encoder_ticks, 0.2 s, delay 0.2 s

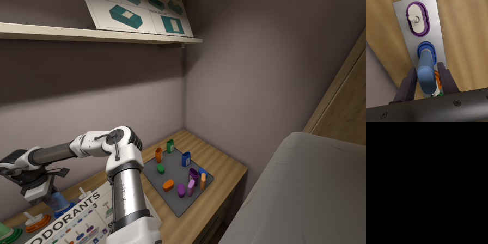R joints 25 105 -105 84 -73 77 153, 804 150 112, 0 0 -100, -99 14 0, 38. Torso joints 686. Base. Head -42 31. Camera 236 -61 651, 64 -58 -51, -67 -74 0
2337,3246,857,3003,1218,2929,3784,38,686,0,0,2048,1565,2396

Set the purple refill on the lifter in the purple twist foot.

2368,3284,890,3006,1249,2964,3754,38,686,0,0,2048,1565,2396
